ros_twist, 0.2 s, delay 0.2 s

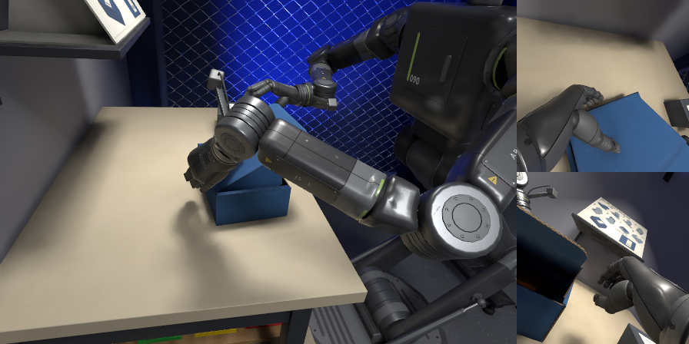R 442 -165 935, 77 16 -61, 61 6 79, 20, tips 15 29 124, 21 64 125, 4 64 125, -12 65 121, -27 67 109. L 545 45 903, -39 -74 -54, -87 10 48, 93, tips 15 8 124, 22 -100 125, 4 -101 125, -12 -100 122, -28 -99 105. Base. Camera 601 644 1234, -20 -84 -50, -98 18 8

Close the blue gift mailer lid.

right_twist: {linear: {x: 0.000, y: 0.000, z: 0.000}, angular: {x: 0.00, y: 0.00, z: 0.00}}
right_gripper: {position: 0.021}
right_thumb: {thumb_x: 0.000, thumb_y: 0.000, thumb_z: 0.000}
right_index: {index_x: 0.000, index_y: 0.000, index_z: 0.000}
right_middle: {middle_x: 0.000, middle_y: 0.000, middle_z: 0.000}
right_ring: {ring_x: 0.000, ring_y: 0.000, ring_z: 0.000}
right_little: {little_x: 0.000, little_y: 0.000, little_z: 0.000}
left_twist: {linear: {x: -0.016, y: -0.007, z: -0.022}, angular: {x: 0.07, y: -0.32, z: 0.01}}
left_gripper: {position: 0.091}
left_thumb: {thumb_x: 0.000, thumb_y: 0.000, thumb_z: 0.000}
left_index: {index_x: 0.000, index_y: 0.000, index_z: 0.000}
left_middle: {middle_x: 0.000, middle_y: 0.000, middle_z: 0.000}
left_ring: {ring_x: 0.000, ring_y: 0.000, ring_z: 0.000}
left_little: {little_x: 0.000, little_y: 0.000, little_z: 0.000}
cmd_vel: {linear: {x: 0.000, y: 0.000}, angular: {z: 0.00}}
